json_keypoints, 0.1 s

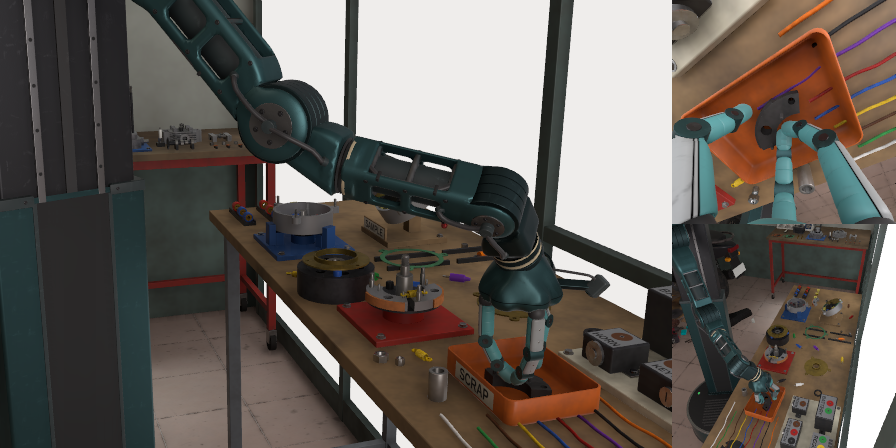R 480 311 32, 1 1 -100, 9 -100 -1, 24, tips 0 -51 153, 5 3 152, -4 2 153. Base. Camera 1032 -524 480, -70 66 -26, 68 73 2
{"arm": {"points": [479.3, 309.7, 151.6, 478.1, 332.8, 31.8, 482.3, 288.8, 31.4], "thumb": [0.0, -50.6, 152.5], "index": [4.8, 2.8, 152.4], "middle": [-4.3, 2.5, 152.5]}, "base": [0.0, 0.0, 0.000]}

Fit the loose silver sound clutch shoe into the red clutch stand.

{"arm": {"points": [479.0, 309.4, 187.5, 475.4, 356.6, 67.9, 484.1, 264.2, 67.2], "thumb": [0.0, -51.2, 152.0], "index": [-35.7, -21.0, 107.8], "middle": [36.2, -21.2, 106.9]}}
